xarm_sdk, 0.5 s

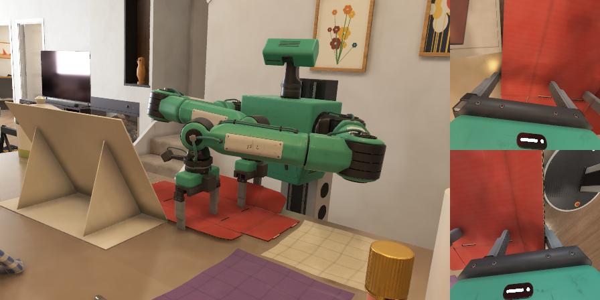R 430 153 934, 2 1 -100, -98 -18 -3, 69. L 633 164 936, -6 -1 -100, -99 -12 6, 110. Base. Camera 1220 814 1286, -70 -68 -20, -70 71 6
right.set_servo_cartesian([430.2, 153.4, 933.7, -178.5, 0.4, -79.5])
right.set_gripper_position(536)
left.set_servo_cartesian([632.8, 163.9, 936.2, 176.6, 0.1, -82.8])
left.set_gripper_position(850)
base.move(0.0, 0.0, 0.0)

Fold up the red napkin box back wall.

right.set_servo_cartesian([430.8, 152.7, 922.8, -180.3, 0.3, -79.5])
right.set_gripper_position(541)
left.set_servo_cartesian([626.7, 162.8, 934.6, 176.5, 0.0, -82.8])
base.move(-0.2, 0.0, 0.0)
